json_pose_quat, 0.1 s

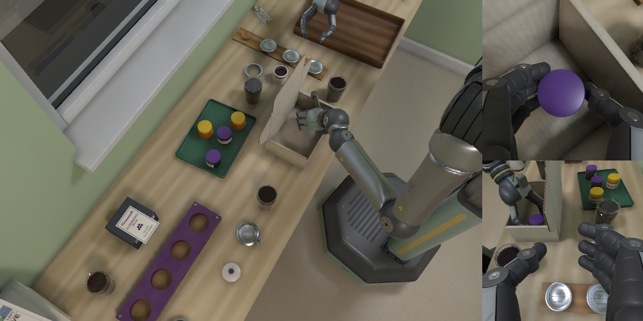R 617 -52 215, -25 83 -50, 96 28 -1, 37, tips 0 -29 145, 23 26 146, 0 26 146, -23 26 146. L 468 115 42, 52 -28 -81, -48 -88 0, 45, tips 0 31 145, 23 -23 145, 0 -32 146, -23 -30 146. Base. Camera 144 828 1288, 28 -30 -91, -74 -68 0
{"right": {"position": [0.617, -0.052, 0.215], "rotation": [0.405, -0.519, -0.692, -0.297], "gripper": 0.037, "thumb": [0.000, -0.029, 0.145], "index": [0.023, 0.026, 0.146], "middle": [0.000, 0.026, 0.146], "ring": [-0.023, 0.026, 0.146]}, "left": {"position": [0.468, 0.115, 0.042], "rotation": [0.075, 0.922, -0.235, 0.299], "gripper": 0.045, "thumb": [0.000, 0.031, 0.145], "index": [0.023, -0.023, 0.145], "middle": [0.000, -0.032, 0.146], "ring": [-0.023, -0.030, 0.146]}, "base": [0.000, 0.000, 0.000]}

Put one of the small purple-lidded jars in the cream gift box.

{"right": {"gripper": 0.038, "thumb": [0.000, -0.028, 0.144], "index": [0.023, 0.027, 0.146], "middle": [0.000, 0.027, 0.146], "ring": [-0.023, 0.027, 0.146]}, "left": {"rotation": [0.075, 0.922, -0.235, 0.298], "gripper": 0.031, "thumb": [0.000, 0.025, 0.144], "index": [0.023, -0.022, 0.145], "middle": [0.000, -0.026, 0.145], "ring": [-0.023, -0.025, 0.145]}}
